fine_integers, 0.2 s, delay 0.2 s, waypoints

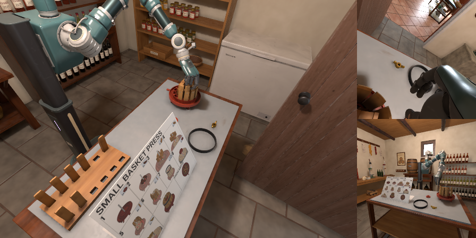R 316 -575 1010, -5 1 -100, -30 -96 0, 28, tips 15 25 124, 24 69 126, 6 68 125, -10 40 65, -22 39 58. Base. Camera -419 -841 1549, 64 27 -72, 46 -88 8
31627,-57482,101041,-30987,4690,865,2830,1523,2534,12445,2378,6881,12582,616,6848,12523,-985,4008,6501,-2172,3950,5780,0,0,0

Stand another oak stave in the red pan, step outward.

19517,-55948,100041,-28629,12351,692,2889,1461,2538,12373,2378,6781,12583,690,6864,12509,-991,4016,6531,-2171,3940,5913,50,9,3
